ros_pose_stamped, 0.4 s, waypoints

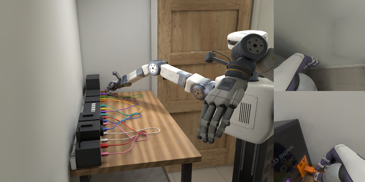R 195 -1028 36, 59 -47 -66, -51 -85 14, 0, tips 14 39 125, 16 57 126, 6 43 74, -10 40 66, -22 39 60. L 601 170 278, 0 0 -100, -100 0 0, 96, tips 15 12 123, 21 -106 124, 4 -106 125, -13 -107 122, -28 -104 102. Base. Camera 1104 463 551, -61 -74 -29, -77 64 -2
right_pose: {position: {x: 0.1949, y: -1.0278, z: 0.0359}, orientation: {x: 0.884, y: -0.216, z: 0.377, w: 0.171}}
right_gripper: {position: 0.0000}
right_thumb: {thumb_x: 0.0143, thumb_y: 0.0387, thumb_z: 0.1251}
right_index: {index_x: 0.0158, index_y: 0.0570, index_z: 0.1259}
right_middle: {middle_x: 0.0058, middle_y: 0.0435, middle_z: 0.0740}
right_ring: {ring_x: -0.0099, ring_y: 0.0401, ring_z: 0.0656}
right_little: {little_x: -0.0215, little_y: 0.0392, little_z: 0.0595}
left_pose: {position: {x: 0.6012, y: 0.1701, z: 0.2776}, orientation: {x: 0.707, y: -0.707, z: 0.000, w: 0.000}}
left_gripper: {position: 0.0960}
left_thumb: {thumb_x: 0.0151, thumb_y: 0.0120, thumb_z: 0.1231}
left_index: {index_x: 0.0211, index_y: -0.1057, index_z: 0.1242}
left_middle: {middle_x: 0.0040, middle_y: -0.1062, middle_z: 0.1253}
left_ring: {ring_x: -0.0125, ring_y: -0.1069, ring_z: 0.1215}
left_little: {little_x: -0.0281, little_y: -0.1044, little_z: 0.1022}
base: {forward: 0.0000, left: 0.0000, turn_left: 0.000}

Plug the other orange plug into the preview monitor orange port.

right_pose: {position: {x: 0.2013, y: -1.0341, z: 0.0386}, orientation: {x: 0.884, y: -0.216, z: 0.378, w: 0.171}}
right_thumb: {thumb_x: 0.0168, thumb_y: 0.0621, thumb_z: 0.1151}
right_index: {index_x: 0.0200, index_y: 0.0335, index_z: 0.1164}
right_middle: {middle_x: 0.0068, middle_y: 0.0435, middle_z: 0.0711}
right_ring: {ring_x: -0.0099, ring_y: 0.0401, ring_z: 0.0626}
right_little: {little_x: -0.0205, little_y: 0.0392, little_z: 0.0565}
left_pose: {position: {x: 0.6016, y: 0.1701, z: 0.2773}, orientation: {x: 0.707, y: -0.707, z: 0.000, w: 0.000}}
